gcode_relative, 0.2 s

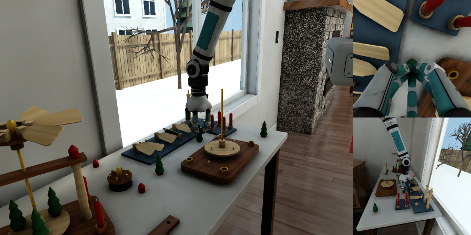R 582 -113 51, 0 0 -100, -65 76 0, 11, tips 0 -14 146, 13 -4 146, 8 11 147, -8 10 146, -13 -4 147. Base. Camera 205 764 423, 46 -83 -31, -88 -46 -5

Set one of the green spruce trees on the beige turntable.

G91 G1 X-0.7 Y1.4 Z6.8 A0.0 B0.0 C0.0 S0.0
M100 (thumb) 0.0 2.0 -1.7
M100 (index) -2.1 1.4 -1.4
M100 (middle) -1.6 -1.2 -1.4
M100 (ring) 1.3 -1.5 -1.7
M100 (little) 2.3 1.0 -1.7
